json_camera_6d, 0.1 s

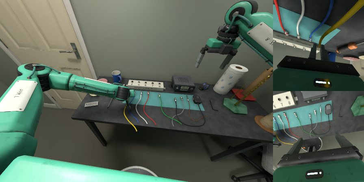R 374 -129 489, 0 72 69, 99 9 -9, 110. L -60 25 741, 9 6 99, -99 7 8, 14. Camera 598, 0 -72 -70
{"right": {"position": [0.374, -0.129, 0.489], "rotation": [0.124, -0.689, 0.714, 0.992, 0.086, -0.089], "gripper": 0.110}, "left": {"position": [-0.060, 0.025, 0.741], "rotation": [0.061, 0.996, -0.065, -0.994, 0.067, 0.083], "gripper": 0.014}}

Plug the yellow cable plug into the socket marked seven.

{"right": {"position": [0.375, -0.129, 0.490], "rotation": [0.124, -0.690, 0.713, 0.992, 0.086, -0.089], "gripper": 0.110}, "left": {"position": [-0.039, 0.008, 0.742], "rotation": [0.337, 0.934, -0.116, -0.936, 0.346, 0.067], "gripper": 0.000}}
